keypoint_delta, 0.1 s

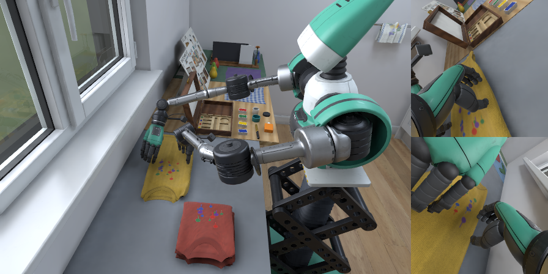R -196 744 946, -25 97 -3, -1 -3 -100, 48, tips 15 15 124, 21 78 126, 4 78 125, -13 79 121, -28 81 109. L -42 740 946, -3 100 1, -3 1 -100, 47, tips 15 -16 124, 21 -78 126, 4 -78 125, -13 -79 121, -28 -81 109. Base. Camera 783, 2 56 83, 100 -4 0

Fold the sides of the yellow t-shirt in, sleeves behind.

R500509500501501503501501494t500500500i500500500m500500500r500500500l500500500 L501509500499501503499501494t500500500i500500500m500501500r500501500l500500500 B500500500
